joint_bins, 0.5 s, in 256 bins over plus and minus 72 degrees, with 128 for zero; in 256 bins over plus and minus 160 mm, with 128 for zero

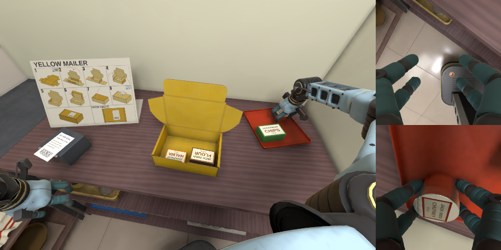R joints 89 81 -115 59 -83 51 77, 439 -691 32, 23 -21 -95, 15 97 -18, 42, tips 19 -28 131, 19 30 131, -19 29 131, -19 -30 131. L joints 72 73 -81 130 -109 81 -32, 410 248 100, 21 0 -98, -1 -100 0, 53, tips 19 35 131, 19 -34 131, -19 -34 131, -19 34 131. Torso joints 676. Base. Camera 125 -35 575, 61 -28 -74, -42 -91 0

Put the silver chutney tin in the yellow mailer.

136 133 132 134 120 138 130 59 128 129 128 128 128 128 128 127 128 128 128 128 128 128 128 128 128 128 128 121 128 128 128 128 128 128 128 128 128 128 128 128 128 128 128 128
